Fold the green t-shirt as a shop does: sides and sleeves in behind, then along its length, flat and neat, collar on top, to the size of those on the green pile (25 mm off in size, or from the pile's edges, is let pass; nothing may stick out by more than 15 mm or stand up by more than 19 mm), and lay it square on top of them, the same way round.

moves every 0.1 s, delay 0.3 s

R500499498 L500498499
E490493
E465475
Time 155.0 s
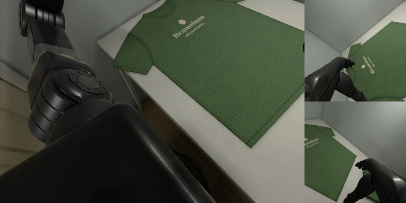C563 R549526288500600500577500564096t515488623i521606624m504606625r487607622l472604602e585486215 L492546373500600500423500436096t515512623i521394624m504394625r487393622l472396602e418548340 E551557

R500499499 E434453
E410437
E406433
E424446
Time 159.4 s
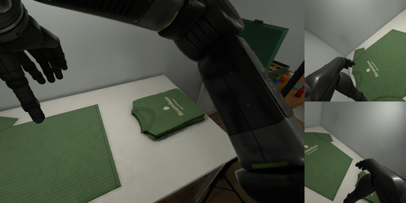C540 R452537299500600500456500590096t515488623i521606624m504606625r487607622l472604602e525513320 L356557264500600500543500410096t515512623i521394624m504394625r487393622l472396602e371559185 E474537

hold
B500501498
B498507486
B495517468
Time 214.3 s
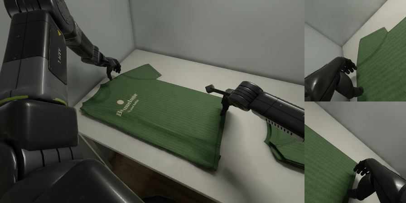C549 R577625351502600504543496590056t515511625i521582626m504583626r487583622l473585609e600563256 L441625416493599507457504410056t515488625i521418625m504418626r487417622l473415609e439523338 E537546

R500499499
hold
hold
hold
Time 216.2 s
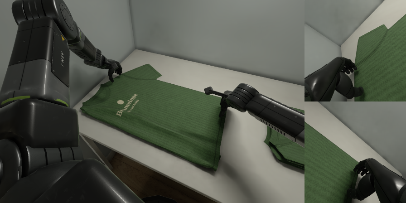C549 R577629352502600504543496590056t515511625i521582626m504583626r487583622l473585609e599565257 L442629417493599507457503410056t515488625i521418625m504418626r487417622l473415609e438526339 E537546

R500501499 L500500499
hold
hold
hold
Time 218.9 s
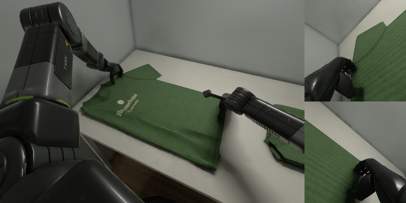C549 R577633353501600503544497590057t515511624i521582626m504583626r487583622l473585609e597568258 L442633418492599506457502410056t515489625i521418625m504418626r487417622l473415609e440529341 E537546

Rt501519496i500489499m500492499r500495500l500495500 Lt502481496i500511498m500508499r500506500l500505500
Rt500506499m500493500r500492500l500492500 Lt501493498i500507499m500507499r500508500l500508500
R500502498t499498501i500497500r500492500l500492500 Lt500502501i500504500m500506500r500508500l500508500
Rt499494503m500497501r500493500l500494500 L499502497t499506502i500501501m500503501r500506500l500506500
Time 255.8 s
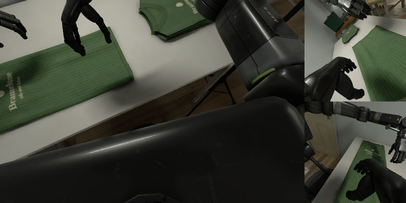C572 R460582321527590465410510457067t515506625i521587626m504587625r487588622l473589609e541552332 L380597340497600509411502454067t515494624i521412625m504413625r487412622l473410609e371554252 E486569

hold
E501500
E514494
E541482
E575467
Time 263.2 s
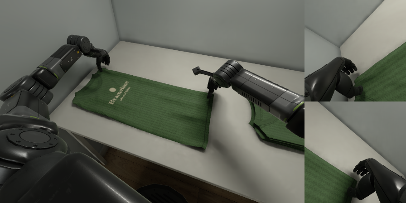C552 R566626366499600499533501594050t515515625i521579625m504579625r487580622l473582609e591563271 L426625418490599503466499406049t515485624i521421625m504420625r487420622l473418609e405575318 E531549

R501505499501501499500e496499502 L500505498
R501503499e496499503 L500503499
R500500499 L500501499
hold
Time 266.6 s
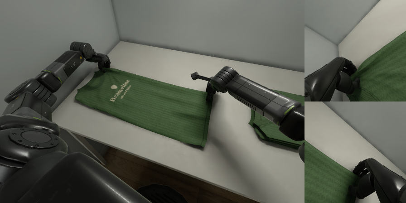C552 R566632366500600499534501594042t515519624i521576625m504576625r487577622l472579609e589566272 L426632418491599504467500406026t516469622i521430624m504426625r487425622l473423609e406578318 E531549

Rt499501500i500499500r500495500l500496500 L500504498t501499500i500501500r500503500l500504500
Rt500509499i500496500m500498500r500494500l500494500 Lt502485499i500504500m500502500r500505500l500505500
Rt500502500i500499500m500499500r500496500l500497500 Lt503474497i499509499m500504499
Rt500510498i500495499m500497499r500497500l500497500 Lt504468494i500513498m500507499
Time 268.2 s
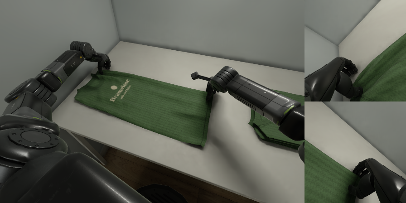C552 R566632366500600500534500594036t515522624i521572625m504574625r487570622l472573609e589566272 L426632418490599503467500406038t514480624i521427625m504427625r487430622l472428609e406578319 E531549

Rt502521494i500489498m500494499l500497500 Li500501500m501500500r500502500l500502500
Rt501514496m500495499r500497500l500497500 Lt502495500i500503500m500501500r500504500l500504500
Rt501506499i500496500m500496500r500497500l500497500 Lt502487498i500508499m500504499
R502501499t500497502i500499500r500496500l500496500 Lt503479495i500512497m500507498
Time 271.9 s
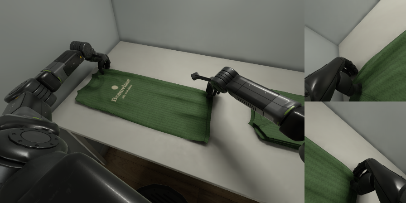C552 R566632366500600500534500594015t516535623i521564625m504566625r487560622l472562609e589566272 L426632418490599503467500406031t515476624i521430625m504430625r487430622l472428609e406578319 E531549

hold
hold
hold
hold
Lt502498500
Lt502497500
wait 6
Rt499500500i500497499m500499500 Lt501495500i500505500m500505500r500506500l500505500
Rt501509497i499493498m500496499 Lt500495500
Rt502517494i499489497m500494499 L502503499i500505500m500505500r500506500l500505500
Rt502518493i499489497m500494498 Lt500495500i500504500m500504500l501504500
R501502500t501513495r500499500l500499500
Rt501509497i500493498m500497499r500498500l500498500 L501503499m500501500r500504500l500505500
Rt500505499i500495499m500499500 Lt502489497i500506498m500503498r500507500l500506500
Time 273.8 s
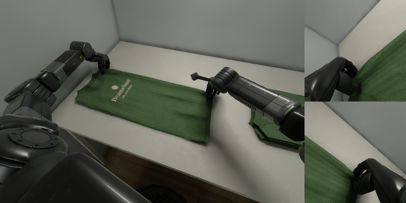C552 R566632366500600500534500594004t516542621i521559624m504562624r487560622l472562609e589566272 L426632418490599503467500406023t514473624i521435625m504435625r487436622l472433609e406578319 E531549

R501503499t500502500i500497500r500498500l501498500 Lt501499500i500501500m500501500r500501499l500501500
Rt501509497i500493498m500497499 Lt502493498i500504499m500502499r500504499l500504500
R501503499t501514495i499490497m500495499r500498500l500498500 Lt502488496i499507498m500504499
Lt503478492i499512496m500507498
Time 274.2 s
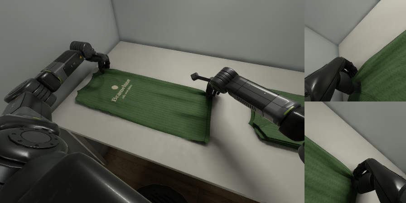C552 R566632366500600500534500594003t516542621i521559624m504561624r487558622l472560609e589566272 L426632418490599503467500406013t514467623i521440625m504439624r487441622l472439609e406578319 E531549

Rt501513495 L501503499
Rt501511496r500499500l500499500 Li500509497r500502500l500501500
Rt501508497i500492498 Li500510497m500505499r500502500l500502500
R501503499t500506498i500493498m501497499r500499500 L501503499t502485495r500503500
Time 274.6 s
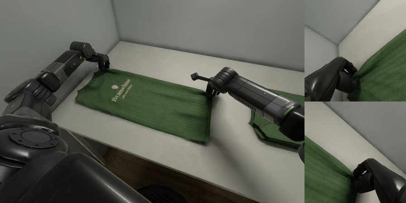C552 R566632366500600500534500594002t516542622i520559625m504560624r487556622l472558609e589566272 L426632418490599503467500406003t516460621i520444624m504442624r487443621l472442609e406578318 E531549

Rt500503499i500495498m501498499l500499500 Lt501488496i500509498l500502500
Rt501510496i500491497m501496499 Lt502483494i499511496m500506498r500503500l500502500
R501503499t502517493i500488496m500494498 Lt502482493i499512496l500502500
Ri500487496 Lt502481492i499513495m500507497r500503500l500502500
Lt502480492
Rt501518492i499487495m500494498r500499500l500499500 Ll501502500
Rr500498500
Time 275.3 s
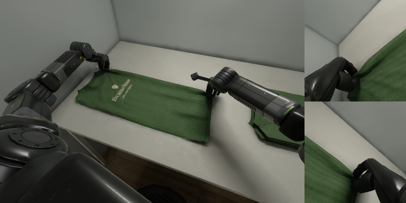C552 R566632366500600500534500594002t516542622i521558625m504559625r487555622l472557609e589566272 L426632419490599504467500406002t516460622i521444625m504444625r487447622l472446609e406578319 E531549

R501502499i499486495 Li499514495
Rm501494497
R501503499 Lm501507497
Rt502519492l501499500 Lt502479491r500502500
Rm500493498
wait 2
Ri498485494r500499500l500499500
Rt501520491
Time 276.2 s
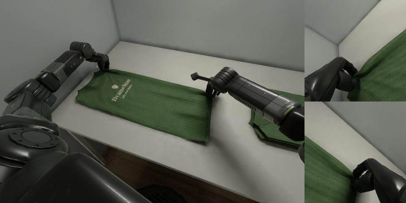C552 R566632366500600500534500594001t516542622i521558626m504558625r487553622l473554609e589566272 L426632419491599504467501406001t516461623i521444625m504444625r487449622l473447609e406578319 E531549

R501501499 L501502498
R501499499 L500499498l500501500
R501495499 L500496498
R501491498 L500492498499500500500i499515494
R501486498499499500500 L500487497m501507497
R500483497m501493497 L500483497501501500500t501482493i499513495m500506498
R500482496 L499482495t501489497i500509497m500504499e495499496
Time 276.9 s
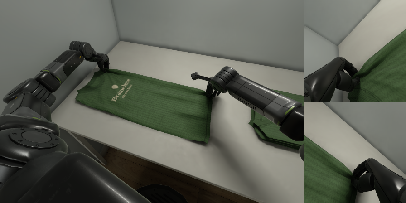C552 R566631366500600500534500594001t516542622i521558626m504558625r487552622l473554609e590565271 L426631418490599503466500406001t516460623i521444626m504444625r487449622l473448610e405577318 E531549

R500483495 L499482495502500499500t500492498i500508498e497505495
R500483495499500501500m500493497 L499482494r501502499e498508494
R499483494 L499483493502500499500t500491497l500501500e498508494
R498483493 L498483492t500490497i500508497e498508493
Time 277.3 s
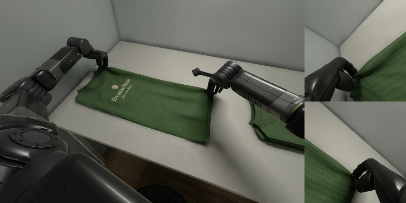C552 R566625365500600499533501594001t516542622i521558626m504558625r487552622l473554609e592562271 L425625417490599504466500406002t516461623i520444626m504445625r487449622l473448609e403576316 E531549

R498483492499500500500 L497483491502500500500m500504499e497508493
R499483491 L497482490502500499500r500501500e497508493
R498483490499500500500 L496483489502500499500e497508492
R497483488499500501500 L496482489i499509497r500502500e497506492
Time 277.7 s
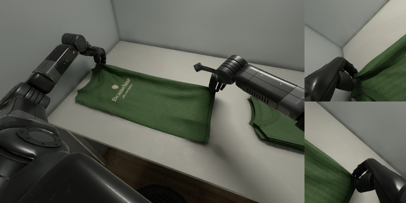C552 R565618363499600498533502594001t516542622i521558626m504558625r487552622l473554609e594558270 L425619415492599506466503406002t516462624i521444626m504445625r488450622l473449610e402579313 E531549

R497482488 L497483488502500500500t500489496m501504498l500501500e497506493
R498482487499500500500 L497482487e497507492
R497483487499500500500 L496482486502500500500e497507492
R498485488 L496484488e497505493
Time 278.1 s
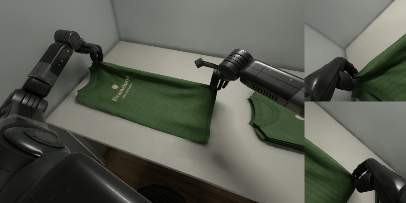C552 R565612359499600496533504594001t516542622i521558626m504558625r487552622l473554609e597554268 L423612411493599509466506406002t516462624i521444626m504445626r487451622l473449609e400582310 E531549

R498487489499500501500 L497486489501500499500e498504494
R498490491 L498490491e498503496
R499492493 L498492493e499502497
Le499501498
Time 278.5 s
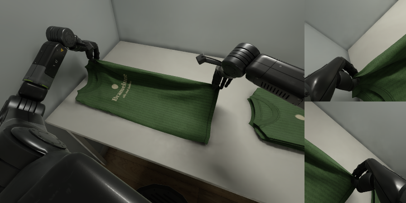C552 R563606355499600496533505594001t516542622i521558626m504558625r487552622l473554609e600551266 L422606406493599511466508406002t516462624i521444626m504446626r488451622l473450609e399585307 E531549

R500497498 L500496498
hold
hold
hold
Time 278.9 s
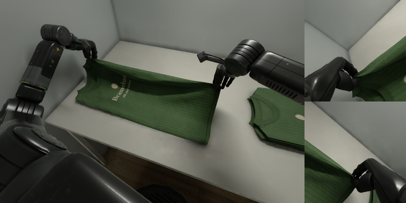C552 R563603353498600495533505594001t516542622i521558626m504558625r487552622l473554609e601550266 L421604404494599512466509406002t516462624i521444626m504446626r488451622l473450609e398585306 E531549

L500498498501500500500
hold
L500499499
hold
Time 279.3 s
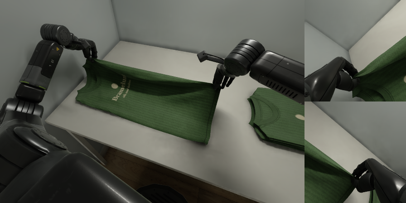C552 R563603353498600495533506594001t516542622i521558626m504558625r487552622l473554609e601550266 L421603404494599512466509406002t516462624i521444626m504446626r488451622l473450609e398585306 E531549

R500498498 L500498498
R500497497 L500496496
R499494495 L499494494
R498491492 L498491492501500500500
R497489490499500500500 L497489490
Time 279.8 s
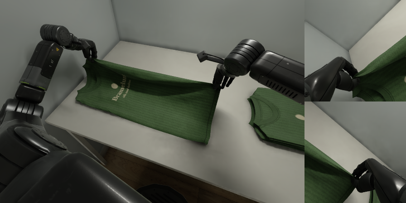C552 R562603352498600495533506594001t516542622i521558626m504558625r487552622l473554609e601550266 L421603404494599512466509406002t516462624i521444626m504446626r488451622l473450609e398585305 E531549

R496487488 L496487488502500499500e499505494
R496486487 L496486487e501508494
R496485486499501500500 L495485486502500500500i500509497e504511495
R496485486 L495485485502500500500e507513497
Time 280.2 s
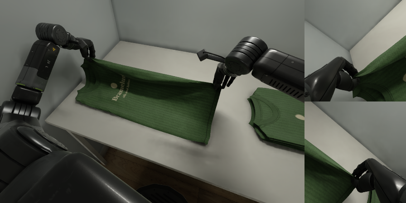C552 R561599349498600494533506594001t516542622i521558626m504558625r487552622l473554609e602548265 L420600401494599514466511407002t516462624i521444626m504446626r488451622l473450609e397586303 E531549

R495485486499500501500 L495485485e510514498
R495485486499500501500 L496485485501500499500e509513499
R495485485 L496485485501500499500e504508497
R495486485499500500500 L495486485502500500500
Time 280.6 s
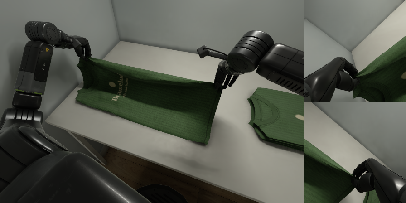C552 R559594344498600493534507594001t516542622i521558626m504558625r487552622l473554609e604545263 L418595396495599516466514407002t516462624i521444626m504446626r487451622l473450609e400591301 E531549

R495485485 L495486485502500500500
R495486485499500500500 L495486484
R495486485e502490497 L495486484501500499500
R495487485499500501500e502490497 L495486485502500499500
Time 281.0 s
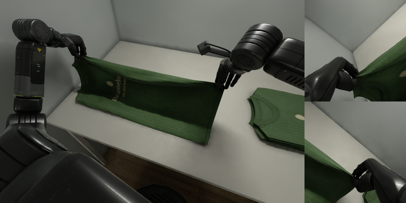C552 R557588339497600492534508594001t516542623i521558626m504558625r487552622l473554609e606542262 L416589390496598519466516407002t516462624i521444626m504446626r487451622l473450609e400594300 E531549

R496486485498500501500e502491497 L495486485
R495486484e501490497 L495486485502500500500
R495486484e501491497 L496486484
R495486484499500500500 L496486484501500499500
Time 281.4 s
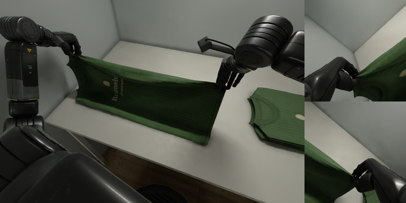C552 R555584334497600491534510594001t516542623i521558626m504558625r487552622l473554609e607539260 L414585385497598521467519408002t516462624i521444626m504446626r487451622l473450609e400594298 E531549

R496487484498500501500 L495486484501500499500
R496485485 L495485485502500499500
R495486484 L495485484502500500500
R495486484499500500500 L495486484502500500500
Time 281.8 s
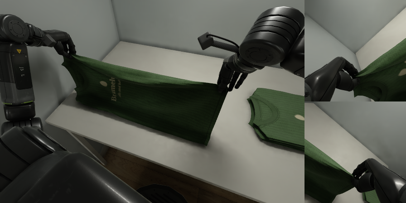C552 R553578327496599489534512593001t516542623i521558626m504558625r487552622l473554609e608535259 L412579379498597523467521408002t516462624i521444626m504446626r487451622l473450609e399595296 E531549

R495487484498500500500 L495487484
R495488484498500501500 L495488483501500499500
R495489483 L495489483501500499500e494499494
R495491483499500501500 L495490483e494500492
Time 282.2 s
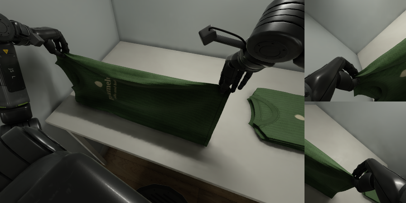C552 R550573321496599487534513593001t516542623i521558626m504558625r487552622l473554609e609532257 L409574373498597526467524409002t516462624i521444626m504446626r487451622l473450609e399596295 E531549

R495492482498500500500 L494491483501500500500
R494492482 L494492483502500500500
R494494482 L495494483
R495495482499500501500 L495495482501500499500
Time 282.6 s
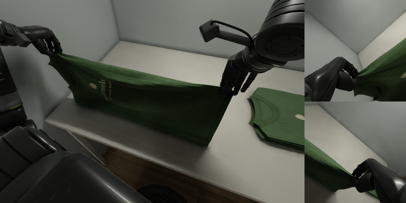C552 R548569314495599486534515593001t516542623i521558626m504558625r487552622l473554609e609530256 L407570366499596527467525409002t516461624i521444626m504446626r487451622l473450609e397596293 E531549

R495496481498500501500e501492496 L494494481
R494496481e501493497 L494495481501500500500
R494495481e499494498 L494495481e495501489
R494496481499500501500e500496499 L494496481501500500500e491500483
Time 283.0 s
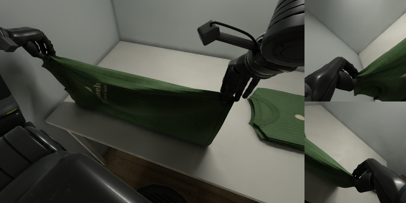C552 R545567307494599484534517593001t516542623i521558626m504558625r487552622l473554609e610528255 L404568359500596529468528410002t516461624i521444626m504446626r487451622l473450609e398598292 E531549

R494496480 L494496480e489499480
R494497480498500501500 L494497481501500499500e491500481
R495498482 L495497483e493500484
R496499486 L496498486e495500487
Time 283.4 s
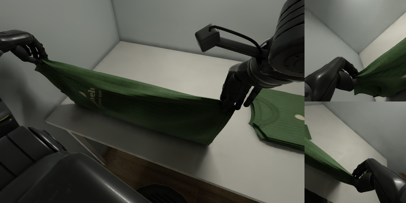C552 R542566299494598483534518592001t516542623i521558626m504558625r487552622l473554609e610526254 L402567351500595531467529410002t516461624i521444626m504446626r487451622l473450609e396598286 E531549

R498499490 L497499490e496500489
R499499493 L499499493e497500490
Le498500494
hold
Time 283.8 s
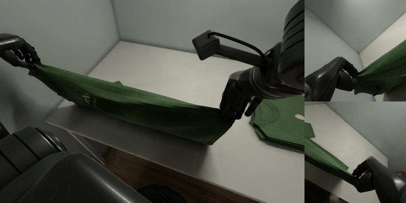C552 R540565293493598482534519592001t516542623i521558626m504558625r487552622l473554609e610524253 L400567346501595531468530410002t516461624i521444626m504446626r487451622l473450609e393598280 E531549

R501500500 L501499500
hold
hold
hold
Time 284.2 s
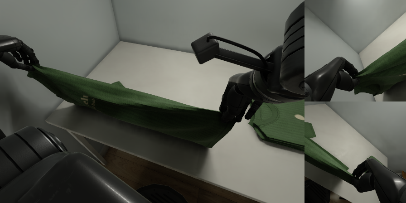C552 R540566292493598482534520592001t516542623i521558626m504558625r487552622l473554609e610524253 L399567345501595531468530410002t516461624i521444626m504446626r487451622l473450609e393598279 E531549

hold
R502500501 L502499501
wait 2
L501499500
hold
L501499500501500500500
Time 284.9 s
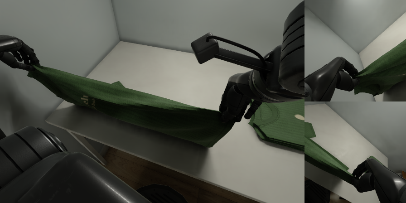C552 R540566293493598482534520592001t516542623i521558626m504558625r487552622l473554609e610525253 L399567345501595531468530410002t516461624i521444626m504446626r487451622l473450609e393598279 E531549

hold
hold
R501501498 L501500499e498499496
R501502496 L500501498e497499492
R500504494 L500502496e497500489
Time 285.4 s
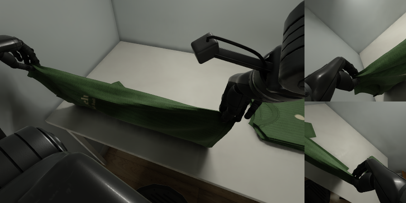C552 R540566293493598482534520592001t516542623i521558626m504558625r487552622l473554609e610525253 L399567345501595532468530410002t516461624i521444626m504446626r487451622l473450609e393598279 E531549

R500506493 L499504495e498501488
R499509493 L499506495e501504489
R499511493499499500500 L500508496
R500511494 L500509497
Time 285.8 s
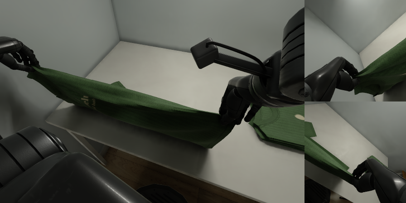C552 R540567291493598482534519592001t516542623i521558626m504558625r487552622l473554609e610525253 L399568344501595532468530410002t516461624i521444626m504446626r487451622l473450609e392598275 E531549

R501512496 L500511498
R501512498 L501511499
R501513499 L501512499
R501512499 L501511499
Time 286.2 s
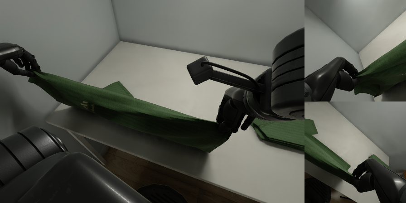C552 R539572288494598481533520592001t516542623i521558626m504558625r487552622l473554609e611527254 L398572343501595532468530410002t516461624i521444626m504446626r487451622l473450609e394601272 E531549

R501511500 L501511500
R503510504 L502510504499500501500
R504510508 L504509508
R506509512 L506508512
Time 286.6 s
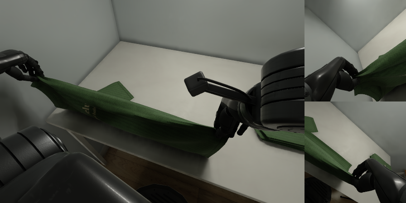C552 R539577288494598481533520592001t516542623i521558626m504558625r487552622l473554609e611530254 L398577342501595532468530410002t516461624i521444626m504446626r487451622l473450609e397605269 E531549

R507508514 L506507514499500500500
R507508515 L507506515498500500500
R506507514 L506506515498500501500
R506507514 L507506515498500501500e502500510
